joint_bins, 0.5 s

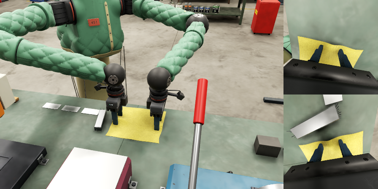R joints 100 44 -113 106 -88 72 15, 757 -205 14, 0 0 -100, -71 70 0, 50. L joints 87 15 -95 76 -92 83 108, 878 -79 14, 0 0 -100, 72 -70 0, 50. Torso joints 673. Camera 1492 -519 636, -72 43 -54, 52 85 -2

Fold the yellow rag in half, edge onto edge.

128 128 128 128 128 128 128 65 128 128 128 128 128 128 130 70 128
